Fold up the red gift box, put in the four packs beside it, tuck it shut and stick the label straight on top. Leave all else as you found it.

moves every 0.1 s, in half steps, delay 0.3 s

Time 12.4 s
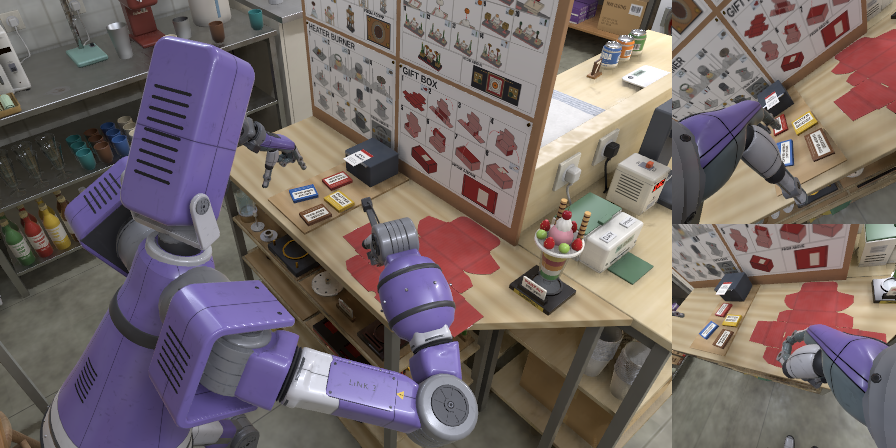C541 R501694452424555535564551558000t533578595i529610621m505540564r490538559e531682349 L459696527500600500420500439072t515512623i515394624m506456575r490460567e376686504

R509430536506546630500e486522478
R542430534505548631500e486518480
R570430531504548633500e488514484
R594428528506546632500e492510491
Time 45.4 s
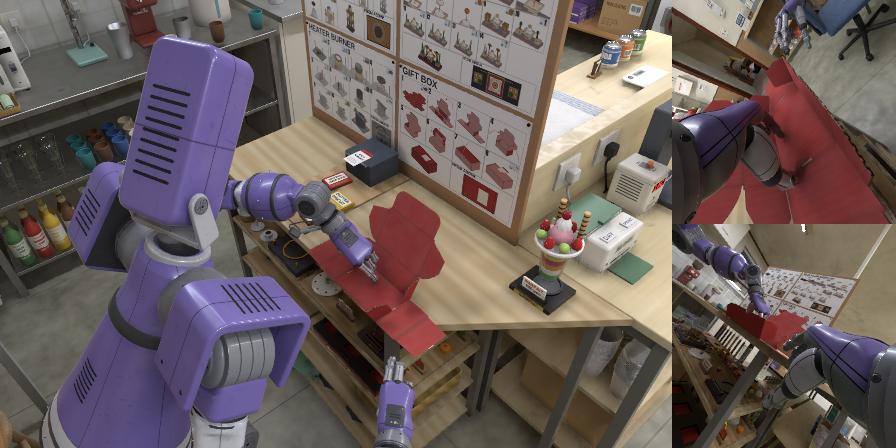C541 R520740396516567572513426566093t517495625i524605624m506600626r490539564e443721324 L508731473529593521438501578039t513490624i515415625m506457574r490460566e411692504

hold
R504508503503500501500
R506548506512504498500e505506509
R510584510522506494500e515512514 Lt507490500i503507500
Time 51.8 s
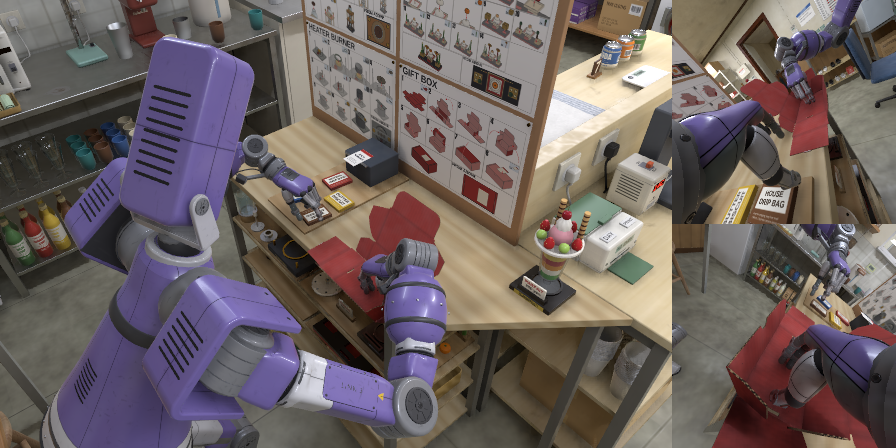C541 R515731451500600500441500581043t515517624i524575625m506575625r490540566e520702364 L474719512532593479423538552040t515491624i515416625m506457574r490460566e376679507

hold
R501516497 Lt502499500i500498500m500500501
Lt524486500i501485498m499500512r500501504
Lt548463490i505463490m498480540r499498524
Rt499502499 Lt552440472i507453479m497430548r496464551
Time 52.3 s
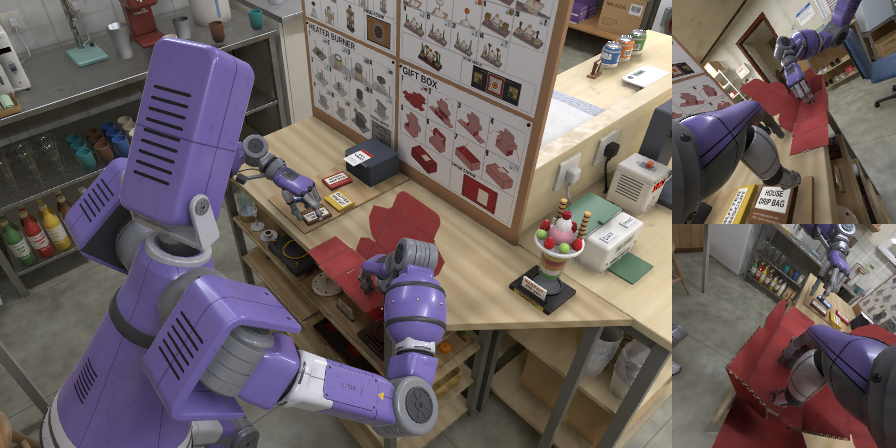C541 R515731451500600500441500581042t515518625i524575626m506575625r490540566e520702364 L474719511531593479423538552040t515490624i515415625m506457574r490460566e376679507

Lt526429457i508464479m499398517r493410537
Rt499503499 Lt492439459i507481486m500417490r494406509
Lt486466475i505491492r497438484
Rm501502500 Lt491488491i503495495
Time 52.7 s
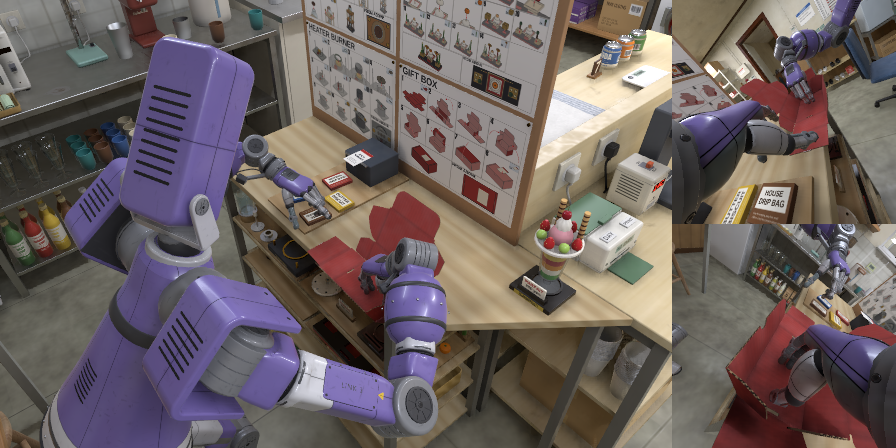C541 R515731452500600500441500581043t515517625i524575626m506575625r490540566e520702364 L474719511531593479423538552038t575433599i522368607m503391627r486423620e376679507

Ri501501500 Lt497501503i502503503m500516510r500501500
Lt493509512i502512510m500566517r502542517
Rm500501500 Lt484516517i502525518m501601485r505589498
Ri500501500 Lt476518513i502521514m501582448r507590459
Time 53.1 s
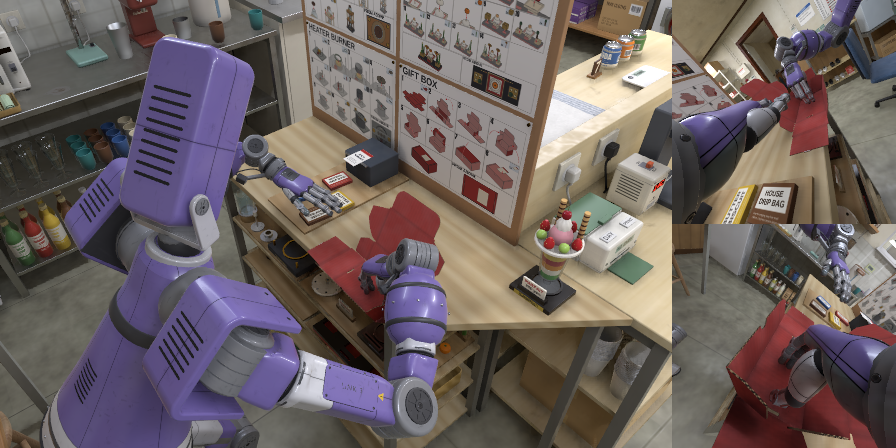C541 R515731451500600501441499581043t515518624i524575626m507576625r490540566e520702364 L474719511531593479423538552027t561400577i527360600m504356611r483363605e376679507

Lt480513507m501539442r506553438
Rt499504500 Li500506504
Rm499500501 Lt497503500i499506503
Lt500502500m500500497
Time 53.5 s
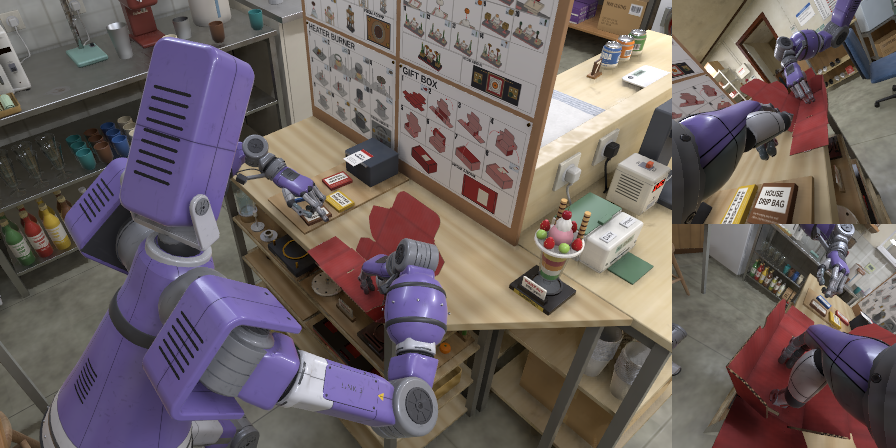C541 R515731451500600500441500581043t515518624i524576625m507576625r490540566e520702364 L474719511531593479423538552000t536418594i530384618m505460575r490463575e376679507

L515510503500502500500t500502500
Rt499504500 L550534511499506498500
L581558514498508497500
Rm500499500 L593566510495510496500
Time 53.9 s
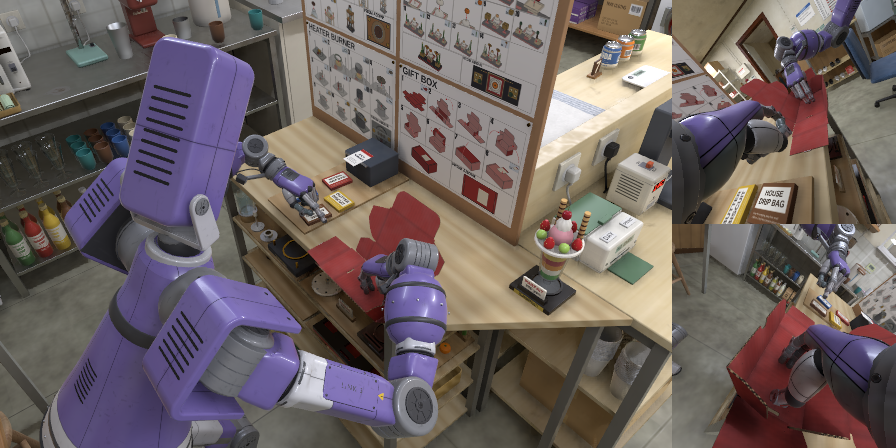C541 R515731451500600500441500581043t515518624i524575625m506576625r490540566e520702364 L475720512532593479424538552000t533421594i529390621m505460564r491463559e377680507

L588558497498510497500
L571542471499508498500e572522489
Ri501500500m500499501 L546522451503506501500
L506498441506502503500
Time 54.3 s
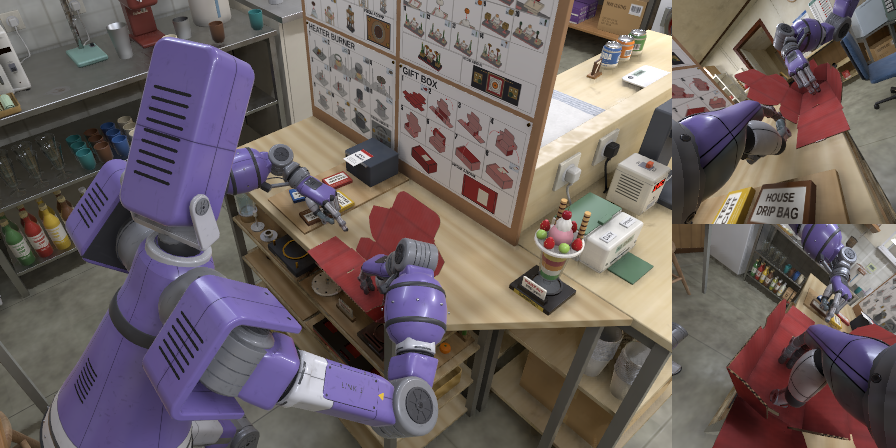C541 R515731451500600500441500581043t515518624i524575625m506576625r490540566e520702364 L492732513532591474428542556000t533422594i529390621m505460564r491463559e398692506

Ri500500501 L485486433506500506500
L489482428
Ri499500500 L510488432
L539500446
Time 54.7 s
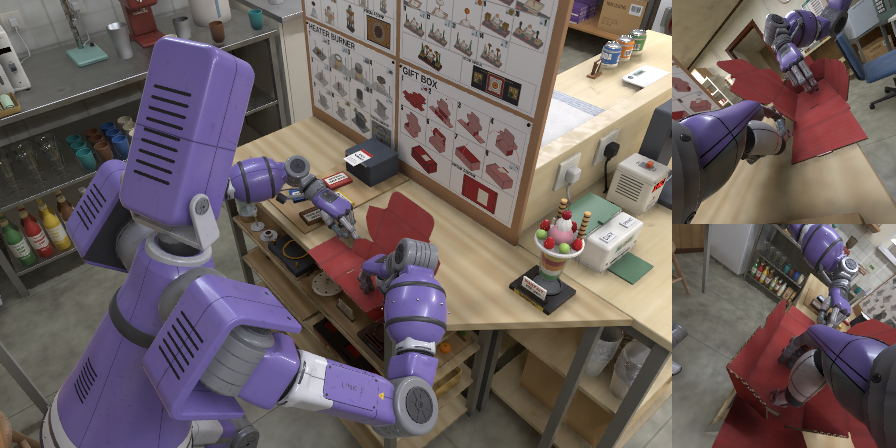C541 R515731451500600500441500581043t515518625i524575625m506575625r490540566e520702364 L496733501530592476429538559000t533422594i528391621m505460564r491463559e398692505

L550508463i501498500
Ri500501500 L536506482
Rt499505499 L512502498i501498500
hold
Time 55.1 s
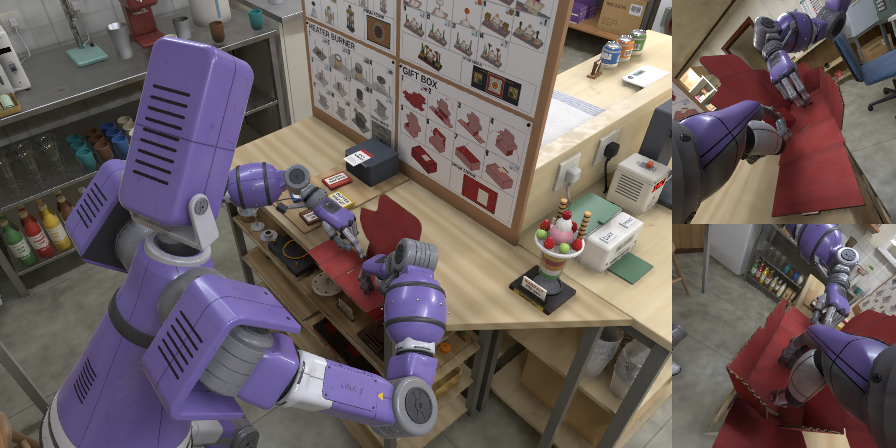C541 R515731451500600500441500581042t515518625i524575625m506575625r490540566e520702364 L501732489529593476429538559000t533422594i529391621m505460564r491463559e401694504

L501502502i500498499
Li500498499
Rt500504500 L503502501
Li499499499
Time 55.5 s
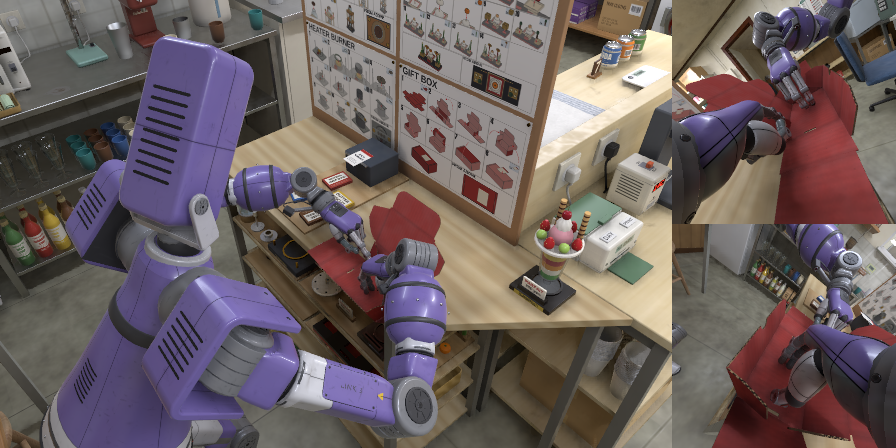C541 R515731451500600501441500581041t515519624i524575625m506575625r490540566e520702364 L503732489529593476429538559000t533422594i530389621m505460564r491463559e402694504

Rt500503500 L494500506
L473496513i499501500
Rm501500500 L455492530i499503501
L451488551e463476512
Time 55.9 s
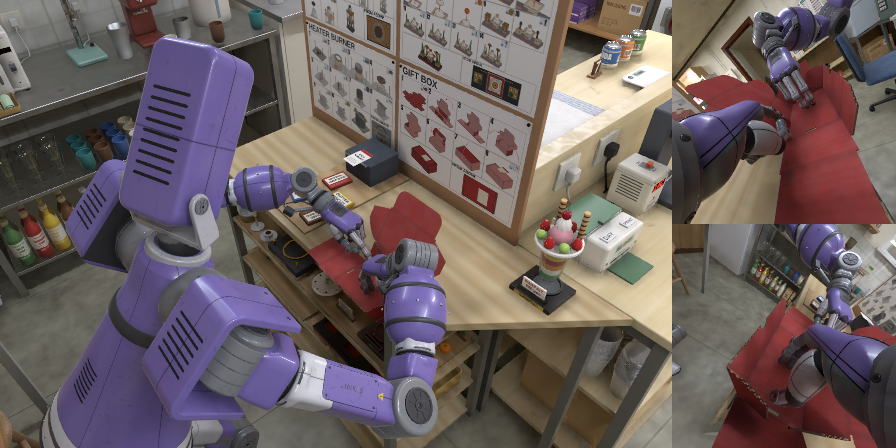C541 R515731451500600501441500581041t515519624i524575625m506575625r490540566e520702364 L502732489529593476429538559000t533422594i529387620m505460564r491463559e402694504

L444488559501500502500
L423484543502496503500
Rt500502500 L404490513503494505500
Rm499500500 L398498486504492507500
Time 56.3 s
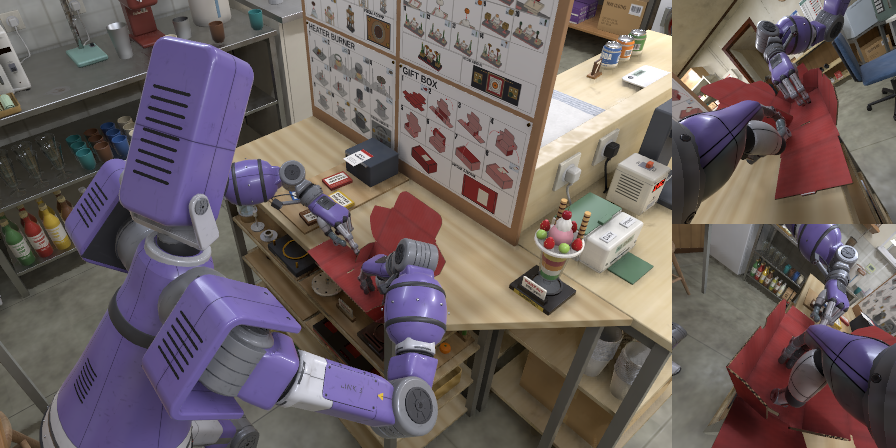C541 R515731451500600500441500581041t515519624i524575625m507575625r490540566e520702364 L492730498529593477429537559000t533422594i528390621m505460564r491463559e393690506

L404512464504490507500
L416524444503490505500
L447526438502492503500
Rt500501501 L498520448499498503500e496494500
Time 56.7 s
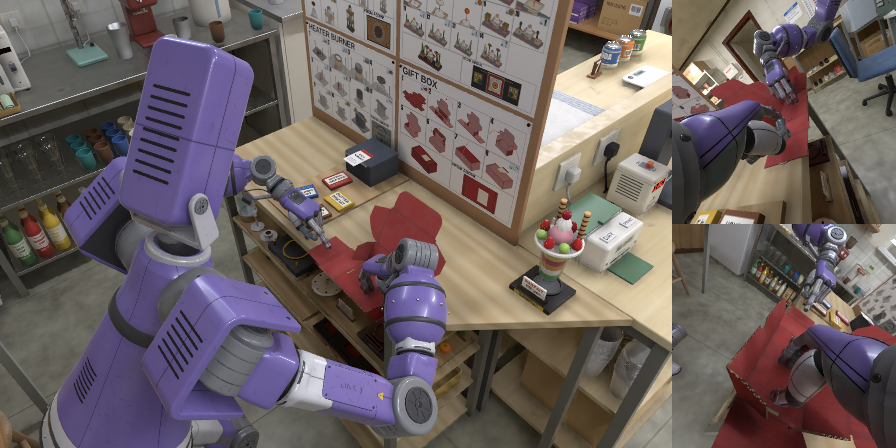C541 R515731451500600500441500581041t515519624i524575625m506575625r490540566e520702364 L471729496527595481424533556000t533422594i528390621m505460564r491463559e372680505

Rm500501501 L544508468498504501500
L568492494500506500500
Rt501500500 L572484501i501500500
L570484486
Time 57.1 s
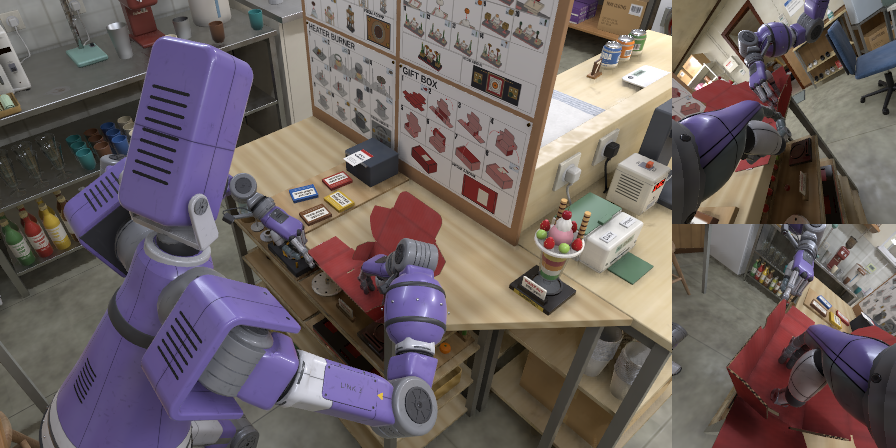C541 R515731451500600500441500581041t515520625i524576625m506575625r490540566e520702364 L469733486526595482422531554000t533422594i528391621m505460564r491463559e369677504

Rm500501500 L558492465i500498500
Rt501500500 L535502448500500500500
L514508448i500497499
L503506469i501498499
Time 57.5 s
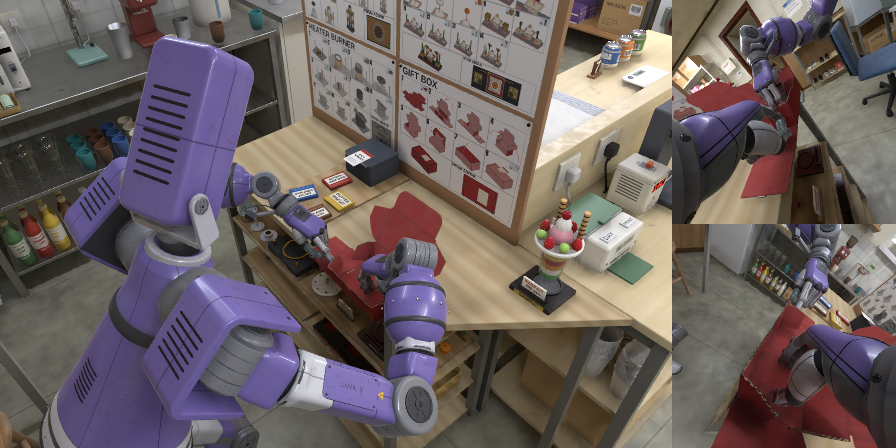C541 R515731451500600500441500581041t515519624i524575625m506575625r490540566e520702364 L482730483525595482423531556000t533422594i529392622m505460564r491463559e380685506

Rt501499500 L501504490i501498499
hold
L500502500
Li500501500
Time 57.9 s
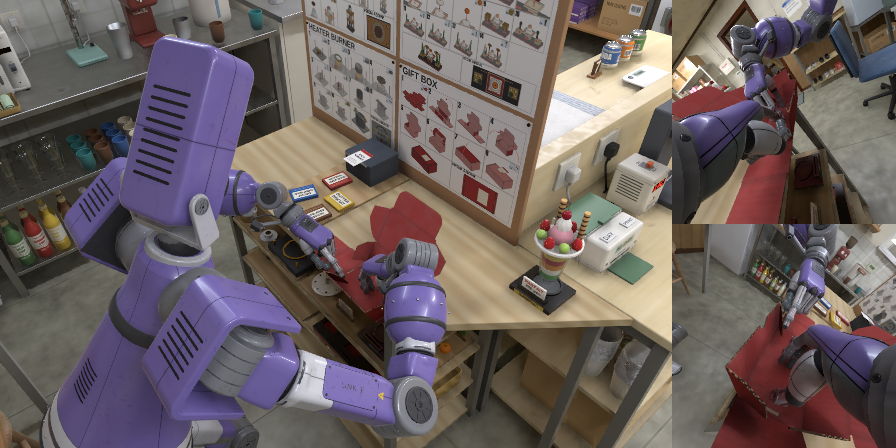C541 R515731451500600500441500581041t515519624i524575625m506575625r490540566e520702364 L484731476525595482423531556000t533422594i529389621m505460564r491463559e382687505

hold
Rt501499501i500500501m501501501
L500500509
L498496533
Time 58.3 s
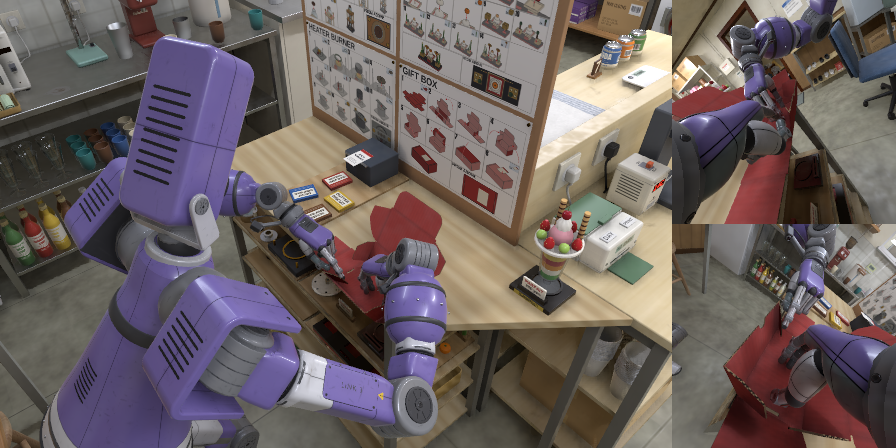C541 R515731452500600500441500581041t515519624i524575625m506575625r490540566e520702364 L484731476525595482423531556000t533422594i529389621m505460564r491463559e382687505

L489490554
Rt501498500 L469488563
Ri499501500m500502500 L459486558496496500500
L475480537483488503500
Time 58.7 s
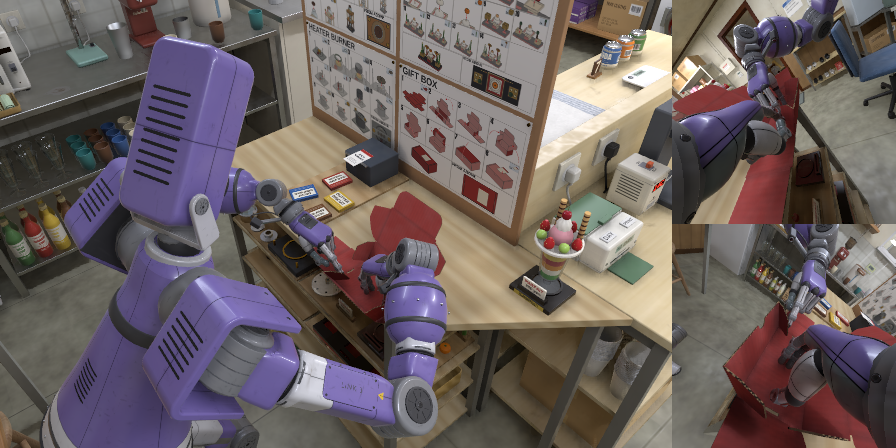C541 R515731452500600500441500581041t515519625i524575626m507575625r490540566e520702364 L483730481525595482423531556000t533422594i529390621m505460564r491463559e381686506

R501516497m499502500 L494476522473480506500
Ri500502500 L502474515469476506500
L502474512469476506500e488484502
L502476512469476506500
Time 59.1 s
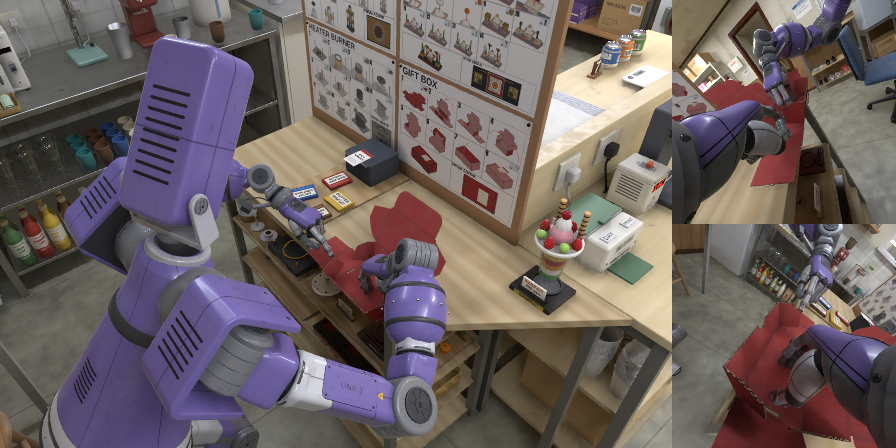C541 R514731452500600500441500581042t515519624i523575626m507576625r490540566e520702364 L477726490526593474418535546000t533422594i529390621m505460564r491463559e375682505

Rm500500501 L502478512469476506500
L504484511469476506500
L507492508469476506500
L510498506469476506500
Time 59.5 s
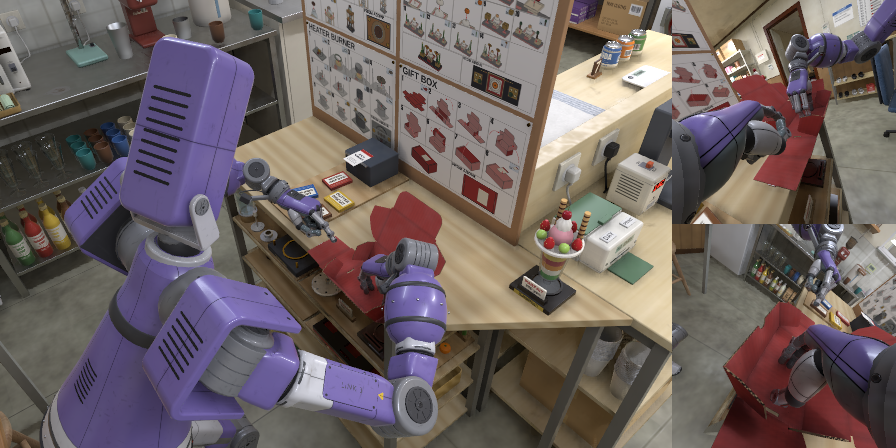C541 R515731452500600500441500580042t515519624i523575625m506576625r490540566e520702364 L478720492528587458411539522000t533422594i529390621m505460564r491463559e372679506

L512500505470476503500
Rm500500501 L514504504470476503500
L515508503469476506500
Rt502498501i500503501 L515514503469476506500
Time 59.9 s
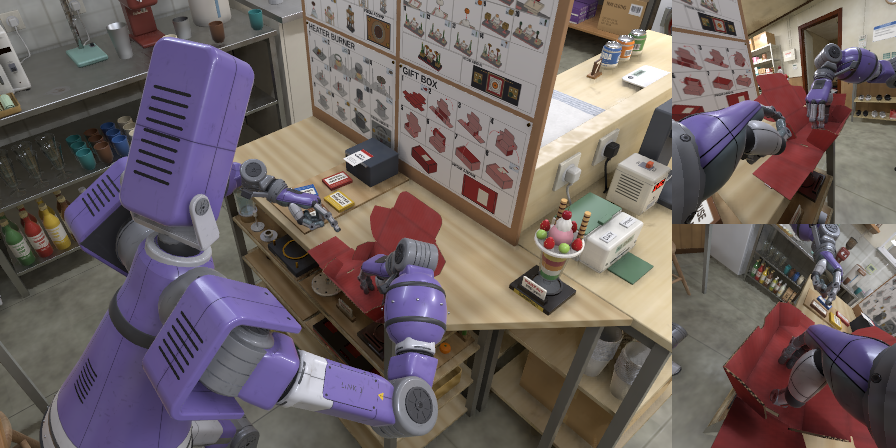C541 R515731452500600500441500580042t515518624i523575625m506576625r490540566e520702364 L479719492533577445408538497000t533422594i529390621m505460564r491463559e371680505

L515516503469476506500
Ri500503500 L515514503469474506500
Rm500499500 L517514502469476506500
L516516500471476505500
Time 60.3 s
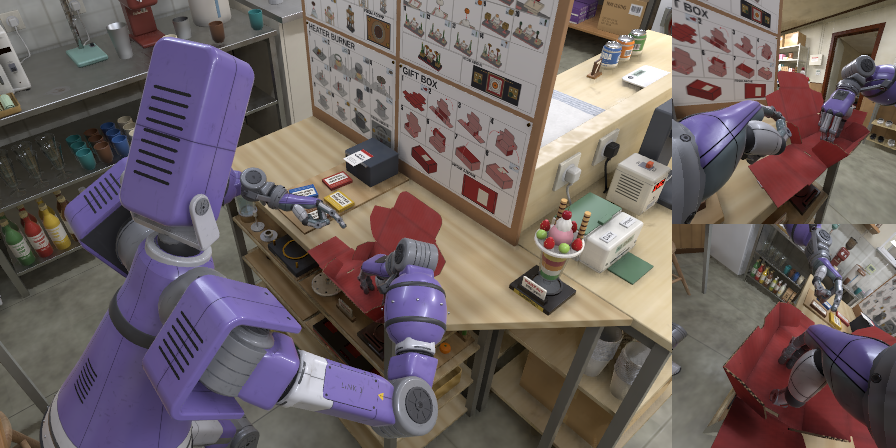C541 R515731452500600501441500580042t515518625i523575626m506576626r490540566e520702364 L483720493541564435409531473000t533422594i529390621m505460564r491463559e371682504

L516516500471476505500
L513512499472478504500
Ri501500500 L511510499479482503500
L509508500488488502500
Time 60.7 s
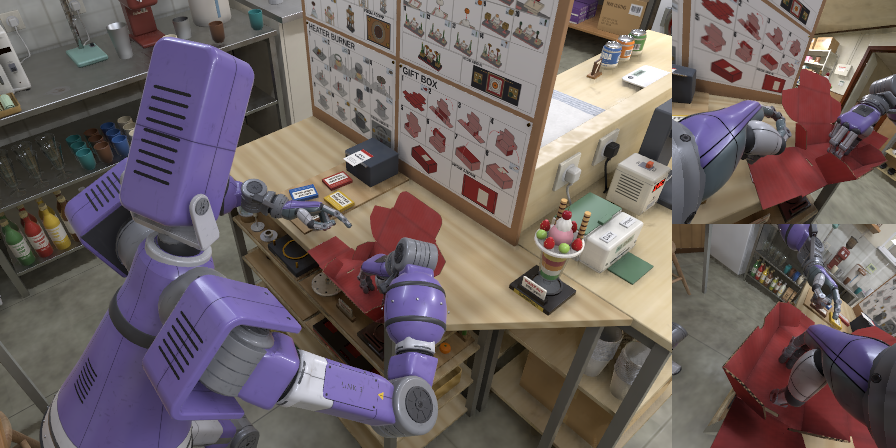C541 R514731452500600500441500580043t515518625i523577625m506576625r490540566e520702365 L486723493551551431415519452000t533422594i529390621m505460564r491463559e371685502

Ri500499500 L507504501492494502500
Ri500499500
hold
Ri500498500 L502502499500500500500
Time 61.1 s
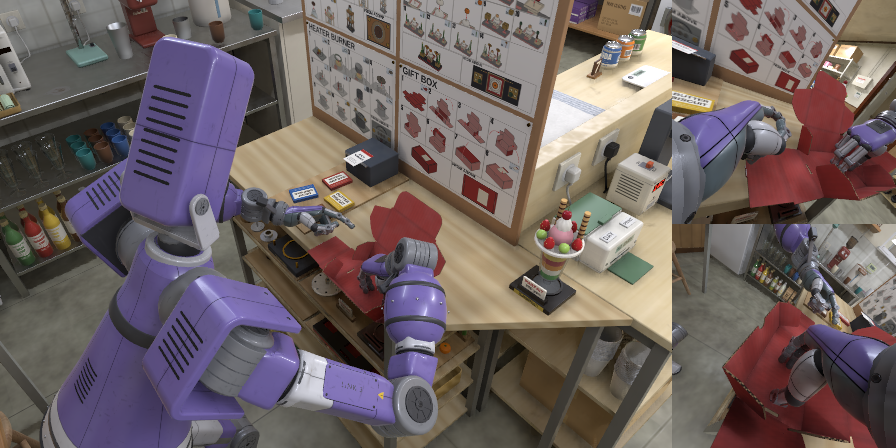C541 R514731452500600500441500581043t515518625i524577625m506576625r490540566e520702365 L488724492556544430419511442000t533422594i529390621m505460564r491463559e371687502

hold
hold
Rt501499500i500498500 L501500502
Lt500501501
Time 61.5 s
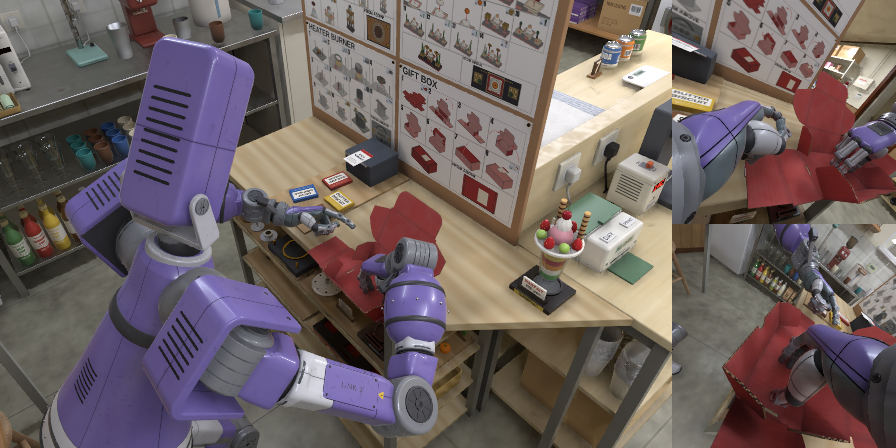C541 R514731452500600500441500581043t515518625i524576625m506575625r490540566e520702365 L488724492557544430419511442000t533422594i529390621m505460564r491463559e371687502

Ri499497500 Lt500513515i498495498m500500509r499500503
Lt497550532i496488493m500485535r499498523
Lt488590523i494484489m499449550r497471551
Lt483596498i494486489m499420534r497421547
Lt486566483i496492492m499430510r498411520
Lt493532482
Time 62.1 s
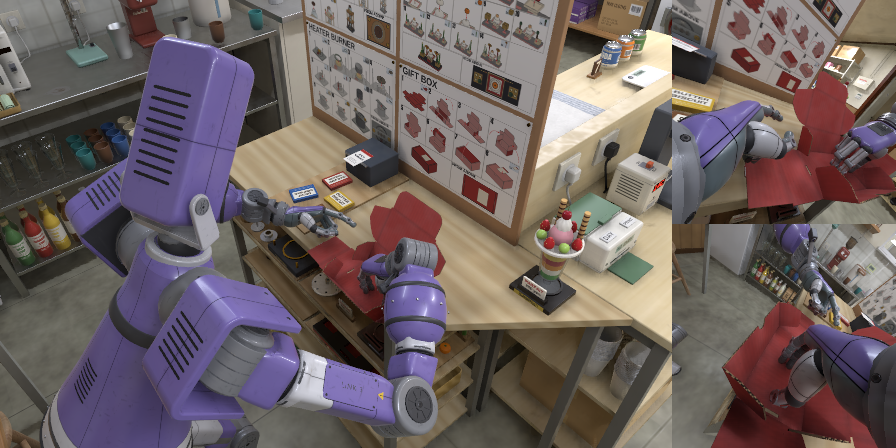C541 R514731452500600500441500580043t515518624i524576626m506575625r490540566e520702365 L488724492557544430419511442042t530468625i525379615m505445601r489461586e371687502

Lm500482493
Rt502500500i499497500 Lr500492495
hold
hold
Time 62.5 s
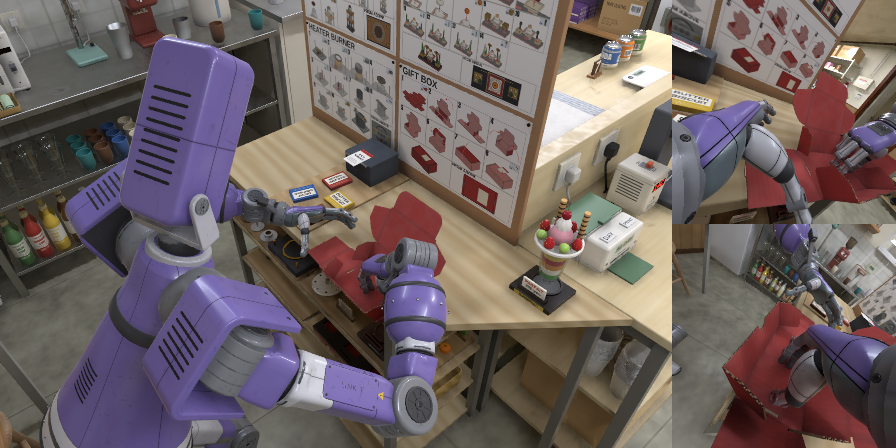C541 R514731452500600500441500580043t515518624i524576626m506575625r490540566e520702365 L488724492557544430419511442096t516536607i521371607m504375611r487373606e371687502

Lt498500499
Rt502501500i499496500 L509508488t499500499
Rm500501500 L526526465
L540532445500498500500
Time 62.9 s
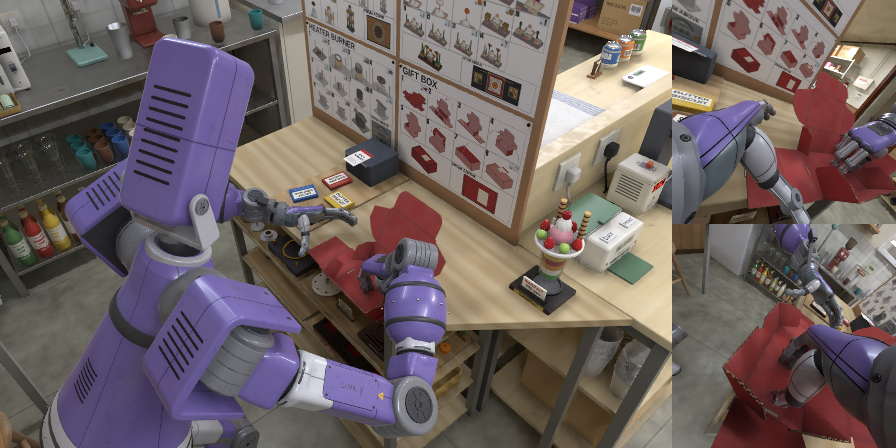C541 R514731452500600501441499580043t515517624i524576626m506575625r490540566e520702365 L488724492557544430419511442096t516536606i521371607m504369608r487369604e371687502

L545522441
Ri500496499 L540508445
L540504448
Rt502502501 L535504455t500496506i500505505m500505505r500505505
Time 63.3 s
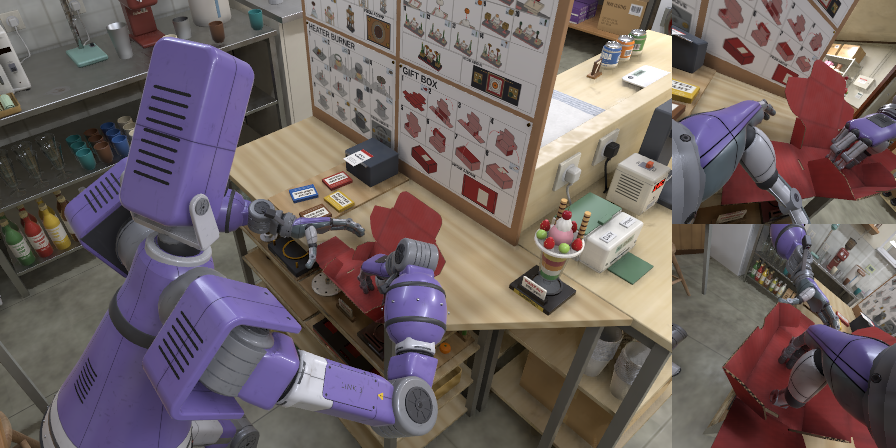C541 R514731452500600501441499580043t515518624i524576626m506576625r490540566e520702364 L495729483557544430420511441096t515536606i521371607m504369608r487369604e377691502

Rm500499500 L522502474t500490509i500510509m500511509r500511509
Ri500501500 L509498488t500494506i500500501m500501500r500505505
Ri500503500 L505496493497502504500t501498501i500499499m500498497r500502501
L505496493494500506500t501499499
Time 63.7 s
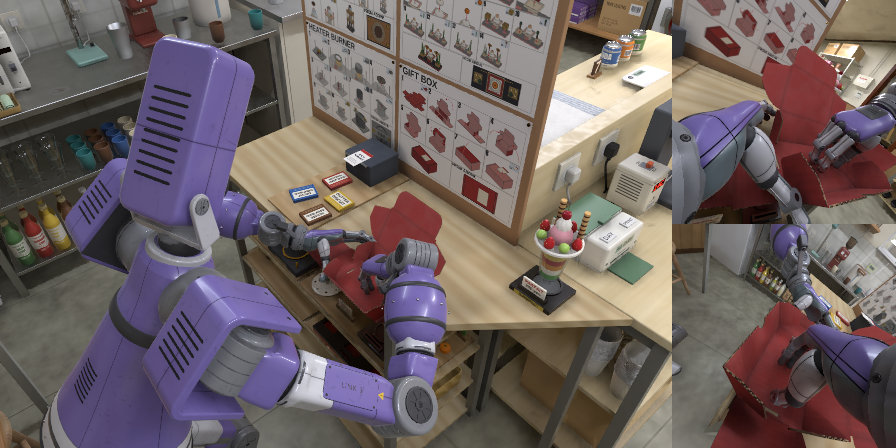C541 R515731452500600500441500581040t515519624i524572625m506576625r490540566e520702365 L502729474557544431420511441096t514533610i521375611m504374613r487374609e385689505

Rt502501500 L504494495495500507500t502495503i500504502m500503502r500503503
Ri500501501 L503494496497500506500
L503494496497498506500
Rt501501500m500500501 L503494496494498506500
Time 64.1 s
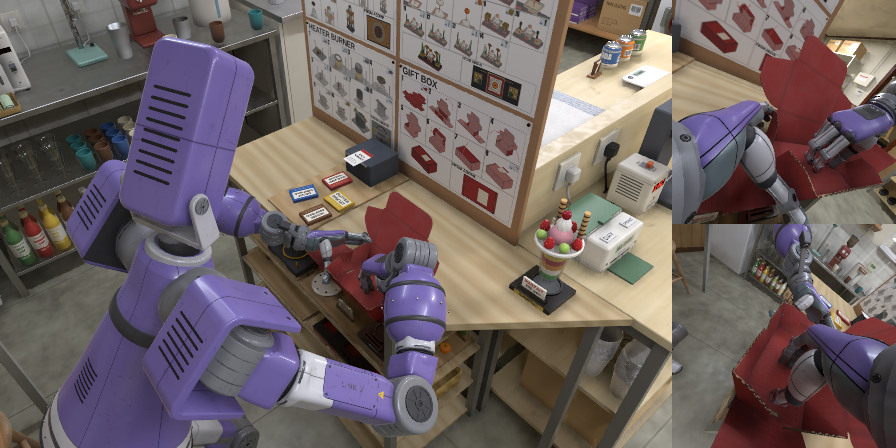C541 R515731452501600499441501581042t516518625i524575625m506575625r490540566e520702365 L502728473555544429419507441096t511531610i521375611m504373611r487376611e388685508

L503494496494500506500r500501500
L504494495495500507500
Ri500502500 L504494495495500507500i500501501
Rt500502499m500501500 L504494495495498507500i500502501r500501500
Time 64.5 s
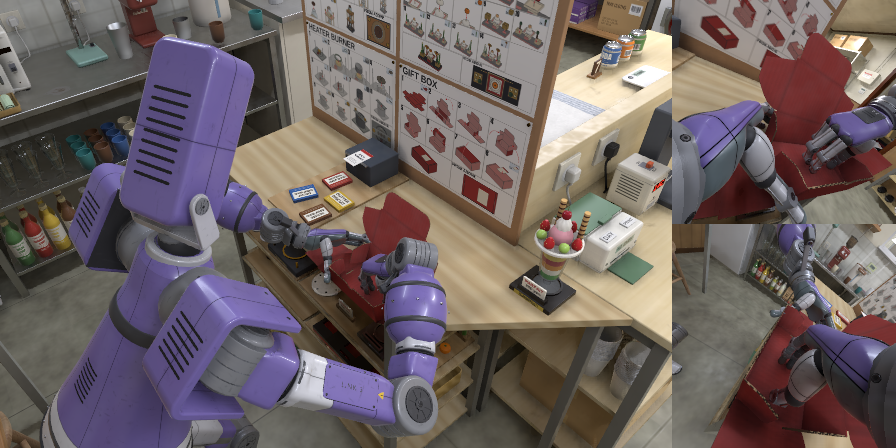C541 R515731452500600500441500581042t516518625i524574625m506575625r490540566e520702365 L502727472554544428419502441096t510528613i521377612m504376613r487379614e390681510

Ri500503500 L502496495495500507500t504497502i500502502m500501502r500501501
Rt500502500 L503496496t503497502i500502502m500502502r500502501
L503496498499500503500t502496502
Lt502496502i501502501m500502501r500502501
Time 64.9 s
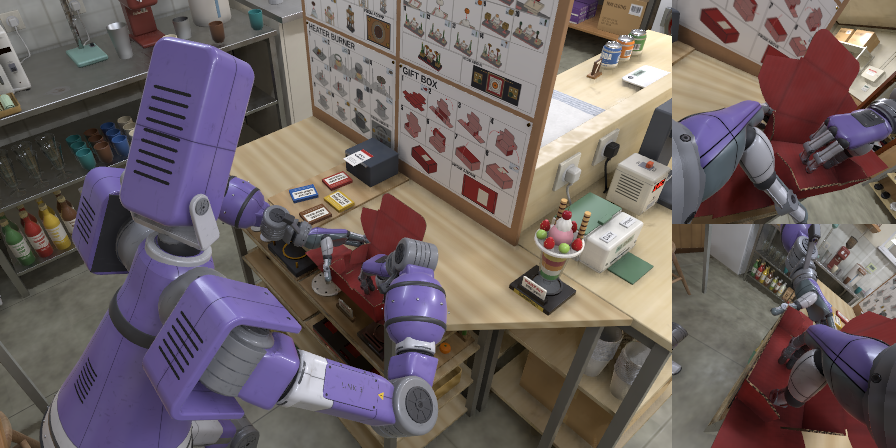C541 R515731452500600500441500581042t516518624i524574625m506575625r490540566e520702364 L502726471552544426419497441096t512527614i521379613m504377613r487380614e392676512

Rm500501501 Li501502501m500502501r500502502
Ri500503501 L502500499498500501500i501502501
Rt499502500 Lt502497502
Ri501503501 Lm500501501
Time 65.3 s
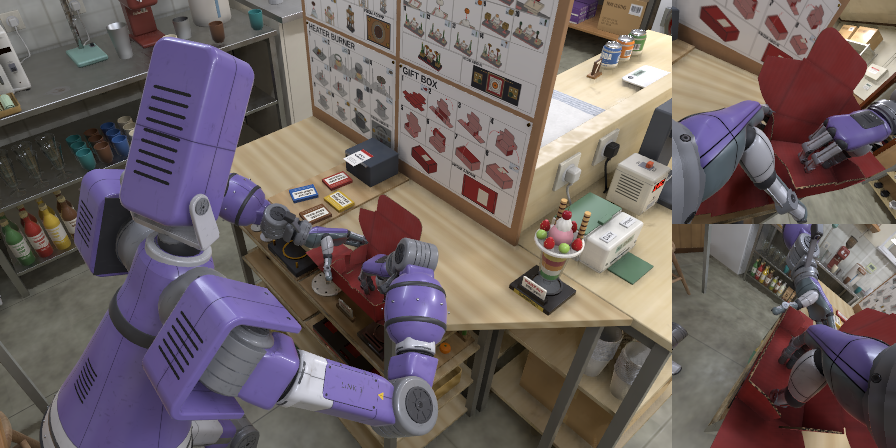C541 R515731452500600500441500581042t516518624i523575625m506575625r490540566e520702364 L502726471551544426419496441096t512524615i521380615m504379615r487383615e393675512

Li500502501r500501500
R499496498t499497500i501509500m500507500 Lt501499500i500501500
R499452498t499489500i501517500m500514500 Lt500501500i500499500m500500499r500499500
R500410496502502499500t500483500i500520499m500518500 Lt500502499i500498499m500498499r500498499
R501396486505506502500t500481500i499515500m500516500 Li500498499m500499499
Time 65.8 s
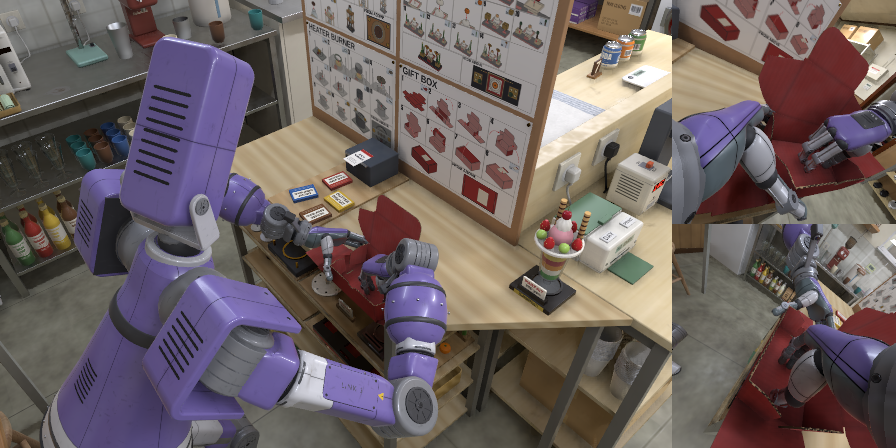C541 R515731451500600500441500581042t515518624i524575625m506575625r490540566e520702364 L502726471551544426419495441096t512523616i521381615m504380616r487384616e393675512

R502416467509510504500t500486500i499509500m500511500 Lt500501499
R503452443517518509500t500492500
R504486426525524511500
R505504419527526512500
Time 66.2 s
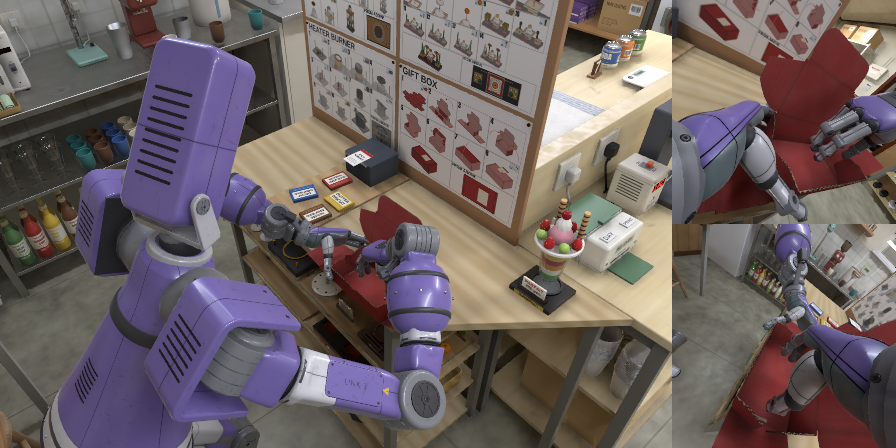C541 R515714449500600502443498582082t515499625i524598625m506596626r490540566e524697363 L502725471551544426419495441096t512524616i521379614m504379615r487383615e393675512

R503508420525526511500
R502508421525526511500
R502508423525524511500
R502508423525524511500
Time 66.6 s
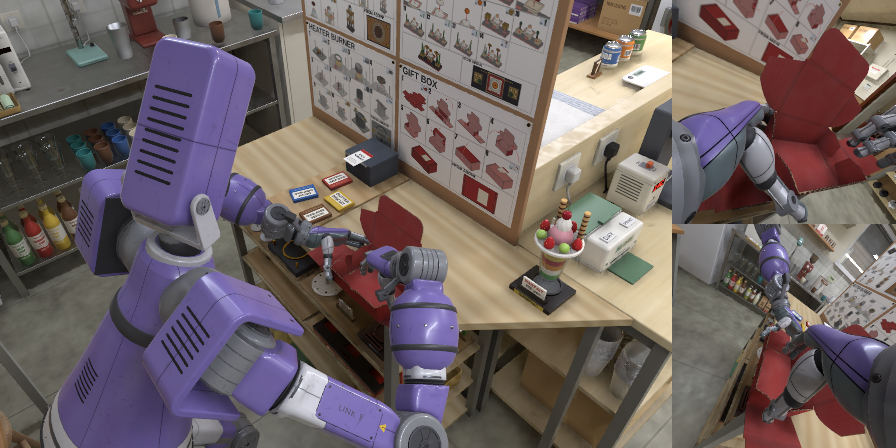C541 R515710435494598520459479589090t515494625i523600625m506599626r490540566e518700337 L502725471551544426419495441096t512524615i521379614m504380615r487382615e393675512

R502512430524522510500
R506528433525522509500e390514422
R509546435529524507500e366544449 Le505492502
R513566438530524504500
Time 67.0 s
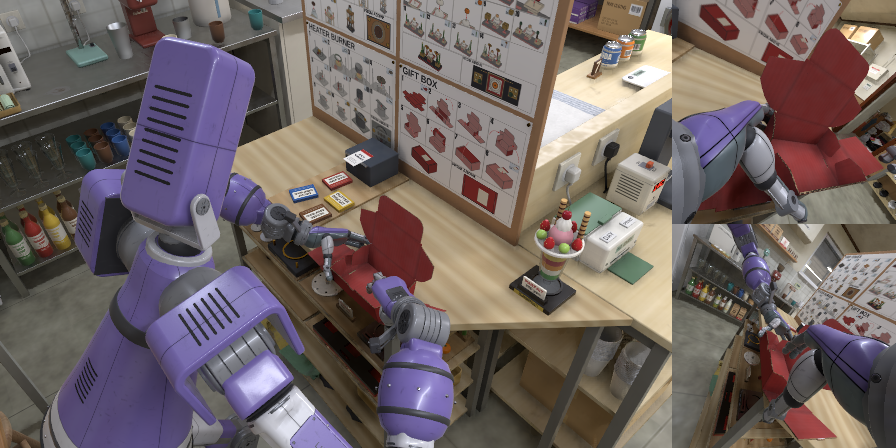C541 R516711420492592539477461589090t515494625i523600625m506599626r490540566e503696311 L502725471551544426419495441096t512524615i521379614m504380615r487382615e393675512

R516580443529522502500
R516586447529522502500
R517588456531522501500
R520580482528518500500
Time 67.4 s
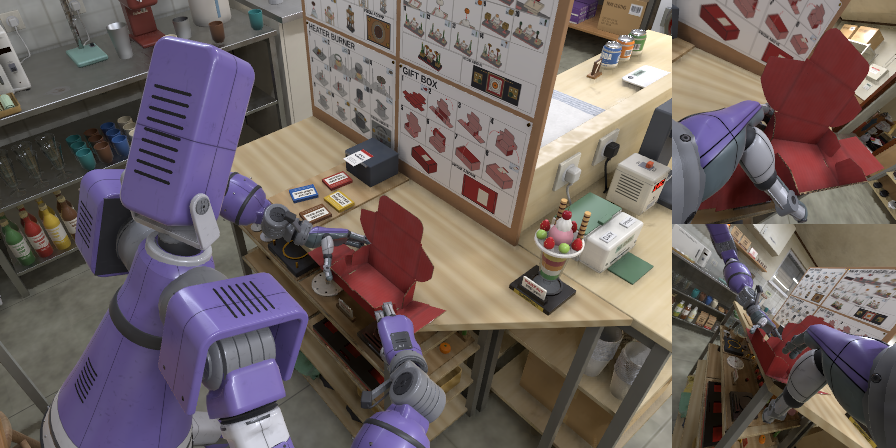C541 R518721407497581558493442581090t515494625i523600625m506599626r490540566e474706305 L502725471551544426419495441096t512524615i521379614m504380615r487382615e393674512

R526566510523512501500
R537538534
R540506542504500500500t500503500i500497500m500497500
R522466538t500504500i500495500m500495500
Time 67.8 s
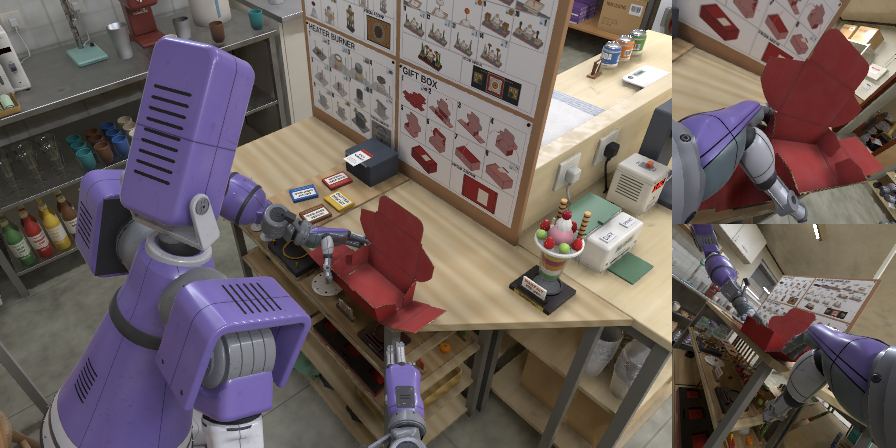C541 R522737401505567574504426567090t515494625i523600625m506599626r490540566e459718316 L502726471551544426419495441096t512524615i521379614m504380615r487382615e394674512

R501442530497494499500t500504500
R497440523488482500500i500499500m500500499
R504454519481474499500t500512501i500495501m500494500r500500499
R507460517479470500500t500501500i500499500m500499500r500499500
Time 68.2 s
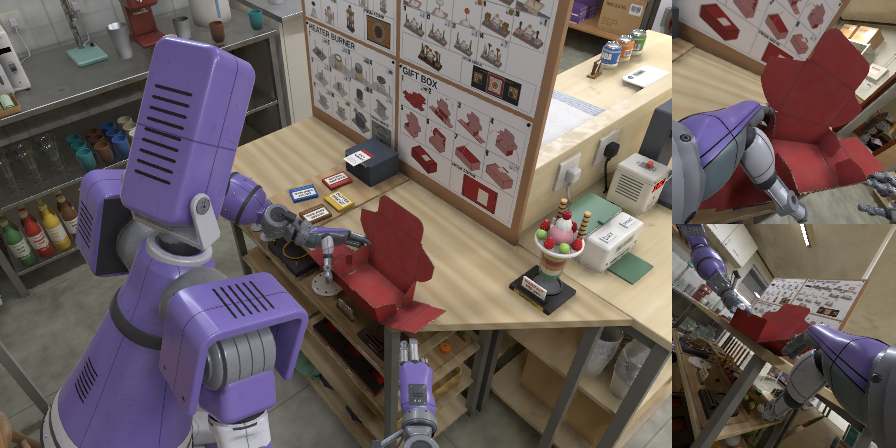C541 R528736409506564576504423564083t515498625i523595626m506596625r490540566e466720319 L503726471551544426419495441096t512524615i521379614m504380615r487382615e394674512

R506460519478468498500t500507500i500496500m500495500r500500499
R506464522477470497500t501520499i500489500m500489499r500500497 L500500500
R507466524475472493500t502537495i499481500m500481498
R508468526475472493500t503539491i499478498m500479496r500500497
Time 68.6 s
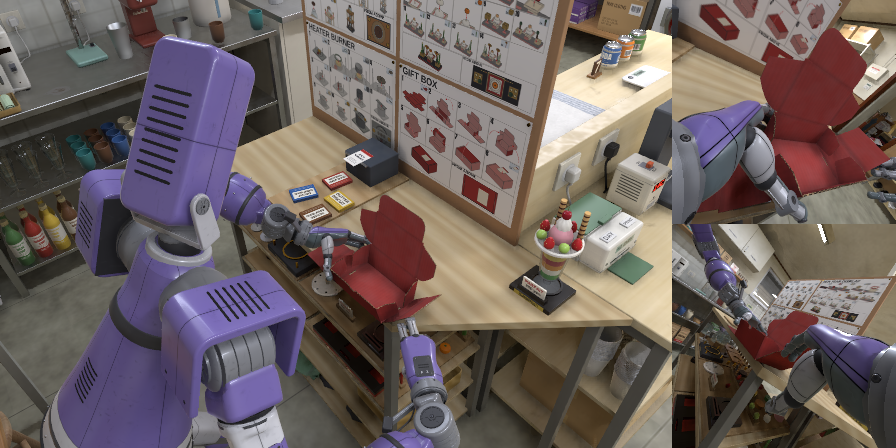C541 R528726413492574567491432573073t515504625i523592626m506592625r490540566e485713316 L502726471551544426419495441096t512525615i521379614m504380615r487382615e394674512

R507468528475472491500t499486500i501503499m500503501r500500503
R505472529475472491500m500511502 Li500501500
R503470533476472490500
R503472537478470489500i500504500
